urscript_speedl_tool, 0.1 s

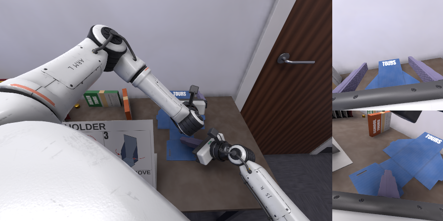R 77 563 377, -58 56 60, 72 0 69, 0. L 74 425 533, 1 32 95, 100 1 -1, 128. Base. Head 40 45. Camera 1341, 0 71 71, 100 0 0

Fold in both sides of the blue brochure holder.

speedl(in_tool([0.000, 0.000, 0.000, 0.00, 0.00, 0.00]), a=5) # right
rq_move(255) # right
speedl(in_tool([-0.004, 0.000, 0.020, -0.01, -0.26, 0.00]), a=5) # left
rq_move(1) # left
set_base([0.000, 0.000, 0.00])
set_head([0.00, 0.00])
